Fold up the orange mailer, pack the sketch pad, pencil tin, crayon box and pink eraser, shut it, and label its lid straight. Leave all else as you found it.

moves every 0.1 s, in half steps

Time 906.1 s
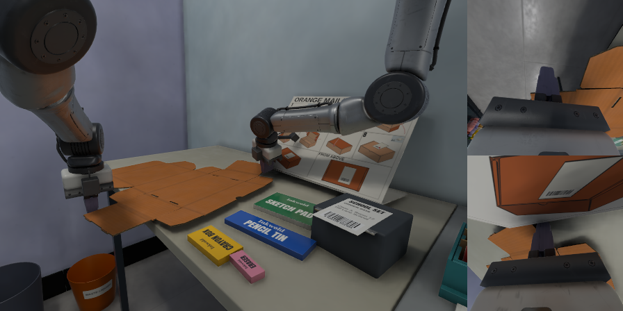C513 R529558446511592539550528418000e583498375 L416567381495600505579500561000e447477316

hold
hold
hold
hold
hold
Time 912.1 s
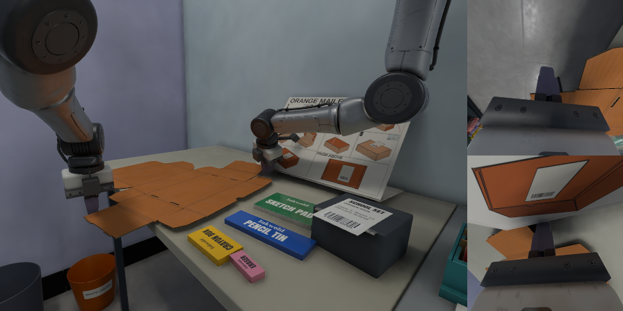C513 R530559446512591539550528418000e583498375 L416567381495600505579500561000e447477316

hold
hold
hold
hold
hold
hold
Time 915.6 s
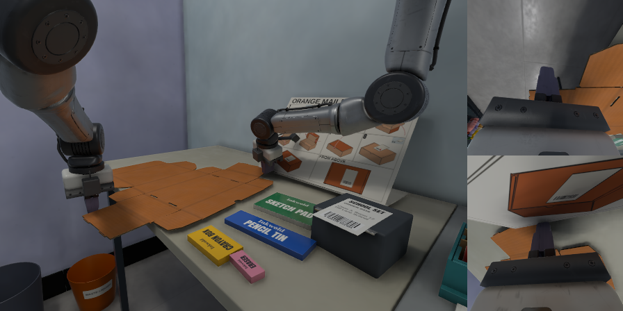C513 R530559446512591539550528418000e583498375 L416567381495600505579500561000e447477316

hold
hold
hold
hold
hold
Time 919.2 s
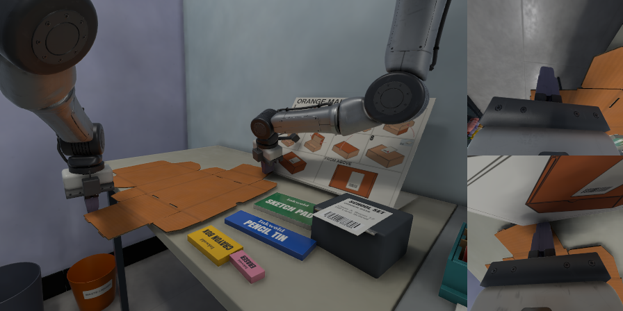C513 R530559446512591539550528418000e583498375 L416567381495600505579500561000e447477316

hold
hold
hold
hold
hold
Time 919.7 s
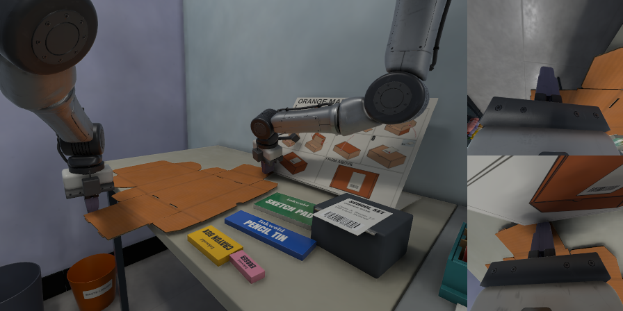C513 R530559446512591539550528418000e583498375 L416567381495600505579500561000e447477316

hold
hold
hold
hold
hold
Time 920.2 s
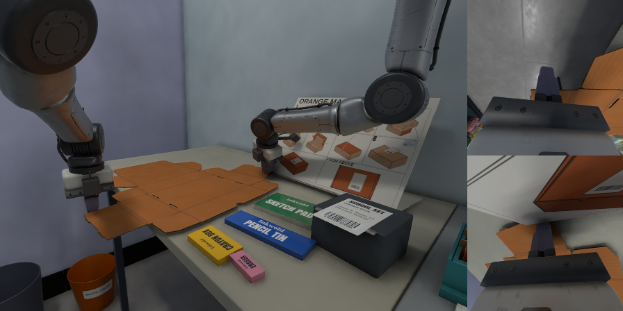C513 R530559446512591539550528418000e583498375 L416567381495600505579500561000e447477316

hold
hold
hold
hold
hold
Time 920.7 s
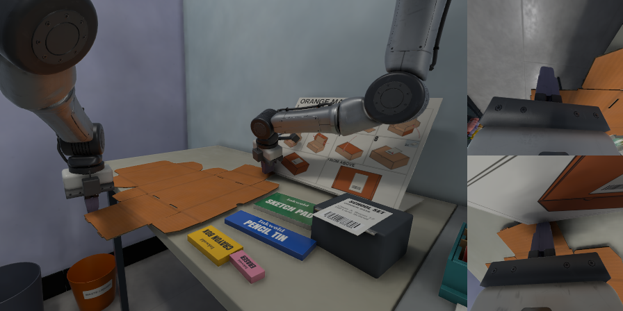C513 R530559446512591539550528418000e583498375 L416567381495600505579500561000e447477316

hold
hold
hold
hold
hold
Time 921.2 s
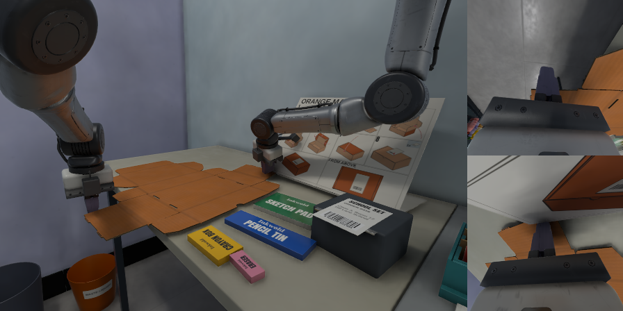C513 R530559446512591539550528418000e583498375 L416567381495600505579500561000e447477316

hold
hold
hold
hold
hold
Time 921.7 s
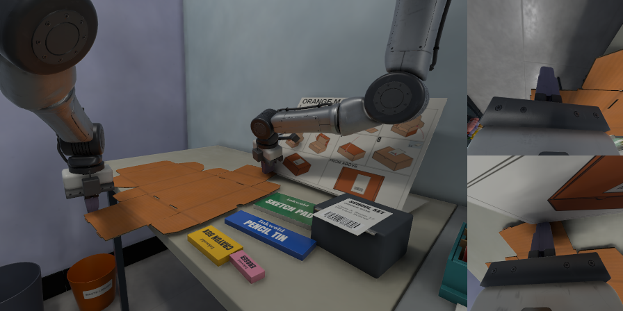C513 R530559446512591539550528418000e583498375 L416567381495600505579500561000e447477316

hold
hold
hold
hold
hold
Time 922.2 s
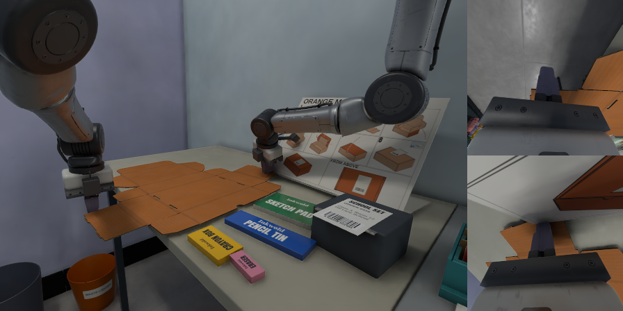C513 R530559446512591539550528418000e583498375 L416567381495600505579500561000e447477316

hold
hold
hold
hold
hold
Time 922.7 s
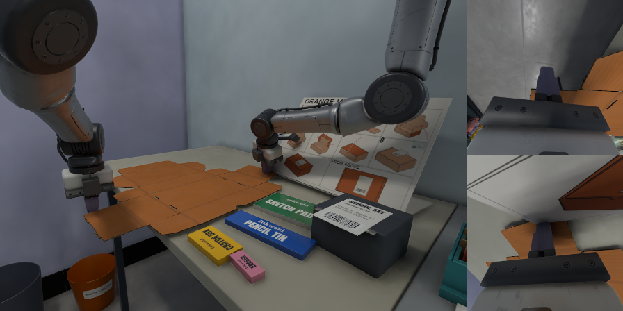C513 R530559446512591539550528418000e583498375 L416567381495600505579500561000e447477316

hold
hold
hold
hold
hold
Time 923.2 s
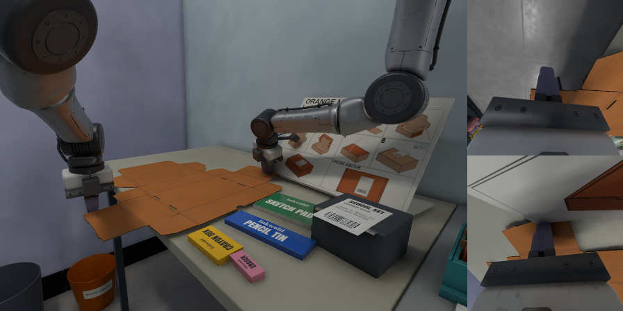C513 R530559446512591539550528418000e583498375 L416567381495600505579500561000e447477316

hold
hold
hold
hold
hold
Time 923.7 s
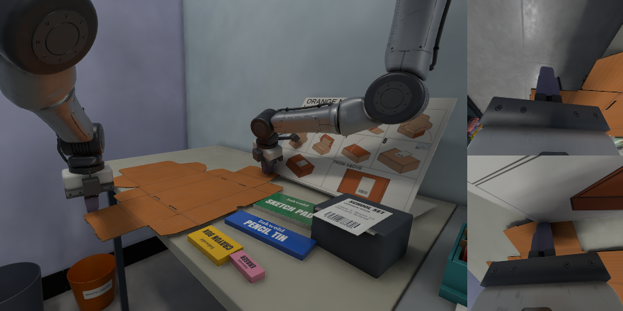C513 R530559446512591539550528418000e583498375 L416567381495600505579500561000e447477316

hold
hold
hold
hold
hold
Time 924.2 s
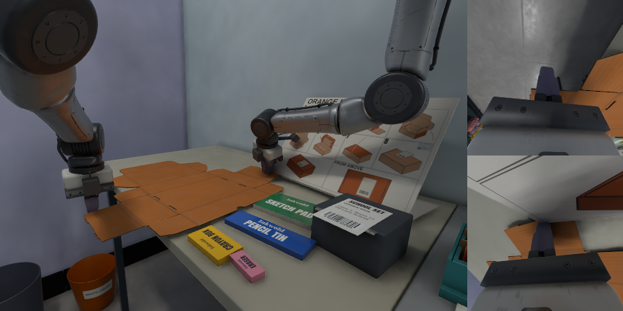C513 R530559446512591539550528418000e583498375 L416567381495600505579500561000e447477316

hold
hold
R494492491500500500540
R490486484500500500540
R492488484498504499540
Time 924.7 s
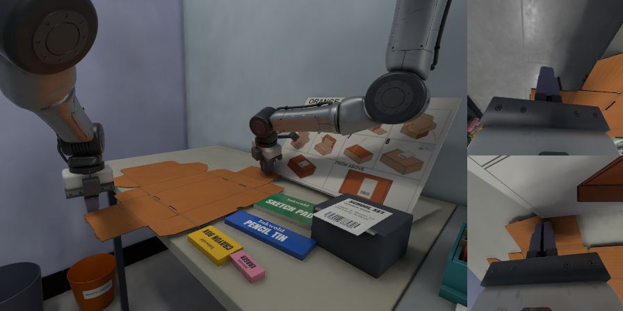C513 R529557444512591539550528418006e583498374 L416567381495600505579500561000e447477316

R498496490494510500540
R499498494492512500540
R499500494492512500540
R500500492493512498540
R500500494493512498540
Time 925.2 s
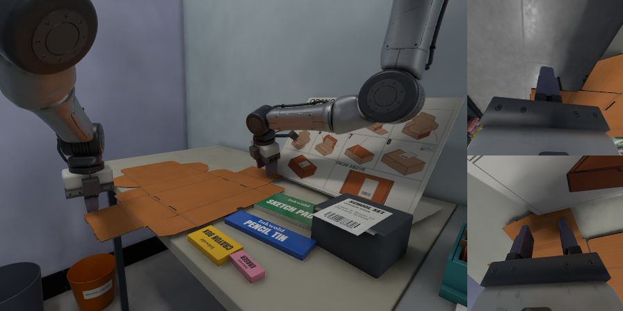C513 R529557442517594531542522412051e579498373 L416567381495600505579500561000e447477316

R500498494491512498540
R499498494492512500538
R500500492492512500500 L501500498
R500500494494512500500 L504500493
R506502499496508499500 L504500491
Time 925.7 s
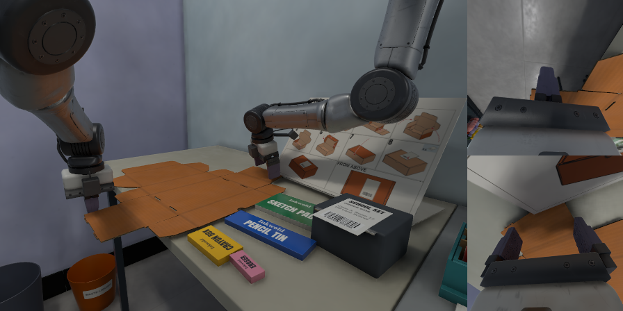C513 R529557441520595523532516407094e575498372 L416567380495600505579500561000e447477315

R511502503 L504500491
R516506506 L504500491
R516510508 L506502490
R512514505
R509514504
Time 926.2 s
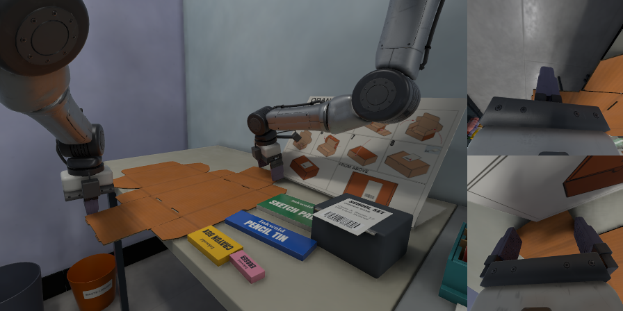C513 R532559442520595522532515406094e576498373 L417567378495600505579500561000e447478312

Re508502506
hold
hold
hold
hold
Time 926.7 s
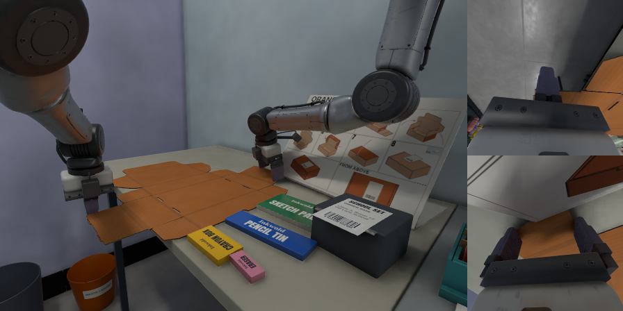C513 R532559443520596521532514406094e577498374 L417567378495600505579500561000e447478312

hold
L500498500
L498498499
L496498499
hold
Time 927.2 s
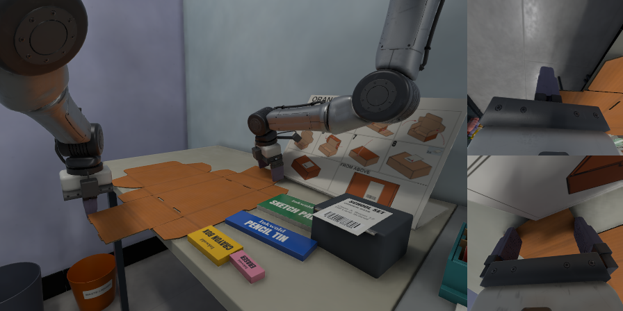C513 R532559442520596521532514406094e577498374 L416567378495600505579500561000e446478312

hold
L502500500
hold
hold
hold
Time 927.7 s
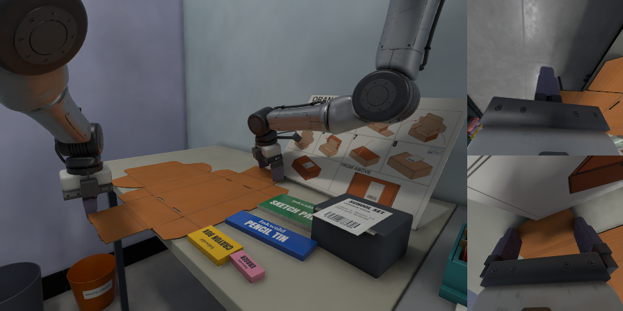C513 R532559442520596521532514406094e577498374 L416567378495600505579500561000e446477312

hold
hold
hold
hold
hold
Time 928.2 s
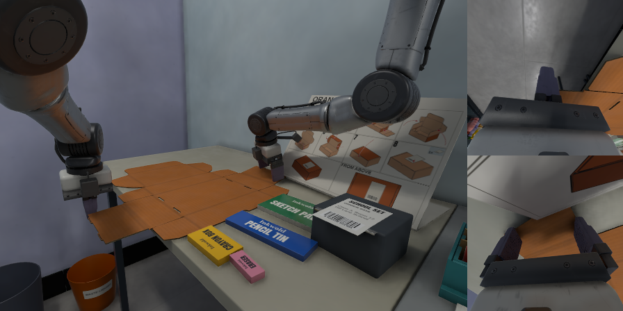C513 R532559442520596521532514406094e577498374 L416567378495600505579500561000e446477312

hold
hold
hold
hold
hold
hold
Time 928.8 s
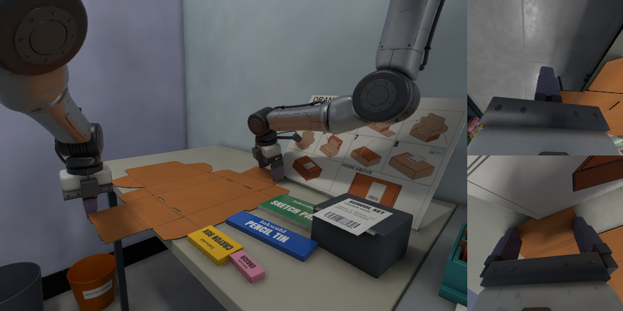C513 R532559442520596522532514406094e577498374 L416567378495600505579500561000e446477312

hold
R503494495
R506488490
R514490482503504497500
R523498478503506497500
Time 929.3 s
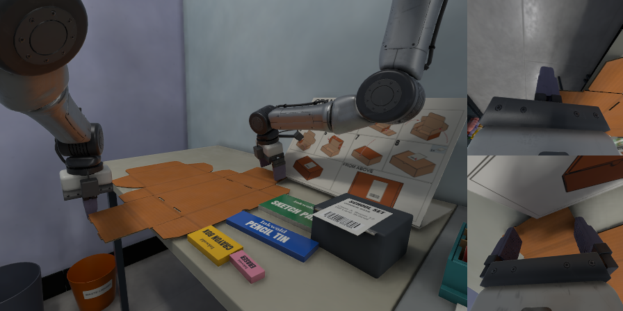C513 R533558441520595522532515406094e578498372 L416567378495600505579500561000e446478312

R525502477
R524506482
R512510491
R503514497
R499512502
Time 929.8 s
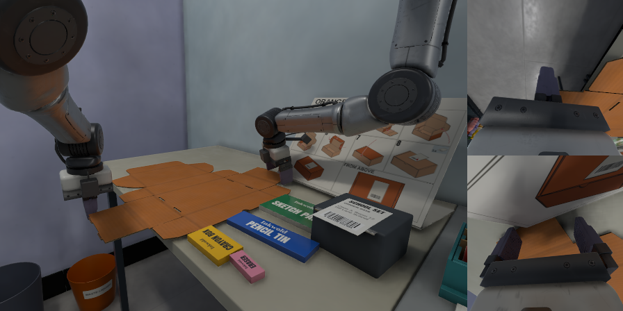C513 R538560437522595523530516406094e582498367 L416567378495600505579500561000e446477312

R497508505
R496504507
R490504511
R487502516
R484502518504502501500
